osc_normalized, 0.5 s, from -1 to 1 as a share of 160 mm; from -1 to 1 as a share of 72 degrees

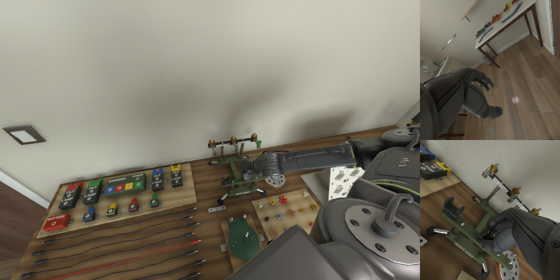R 378 -369 971, -4 5 -100, 96 -27 -5, 14, tips 13 25 104, 20 52 105, 6 51 105, -9 36 47, -18 35 42. L 469 685 1109, -1 0 -100, 8 -100 0, 44, tips 12 -11 105, 20 -67 105, 6 -68 105, -8 -34 55, -18 -33 50. Base. Head -30 43. Camera 124 -41 1542, 63 -37 -68, -51 -86 0

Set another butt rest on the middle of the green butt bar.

[0.000, 0.006, -0.020, 0.000, 0.000, 0.000, 1.00, 0.000, 0.000, 0.000, 0.000, 0.000, 0.000, 0.000, 0.000, 0.000, 0.000, 0.000, 0.000, 0.000, 0.000, 0.000, 0.000, 0.000, 0.000, 0.000, 0.000, 0.000, -0.10, 0.000, 0.000, 0.000, 0.000, 0.000, 0.000, 0.000, 0.000, 0.000, 0.000, 0.000, 0.000, 0.000, 0.000, 0.000, 0.000, 0.000, 0.000, 0.000, 0.000]
